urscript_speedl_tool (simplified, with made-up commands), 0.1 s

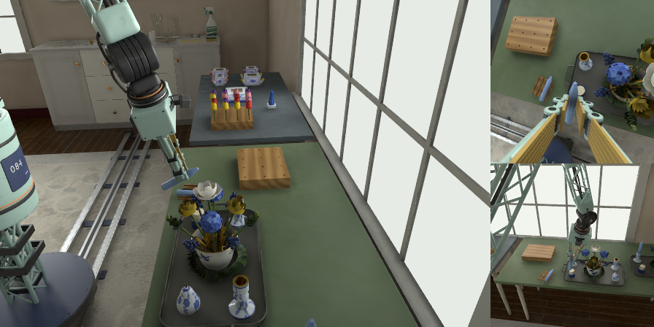R -190 486 862, 15 96 26, 14 24 -96, 19. Base. Camera 689, -1 48 88, 100 3 0

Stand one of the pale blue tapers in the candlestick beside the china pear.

speedl(in_tool([-0.011, 0.151, -0.132, 0.13, 0.51, -0.29]), a=5)
rq_move(240)
set_base([0.000, 0.000, 0.00])
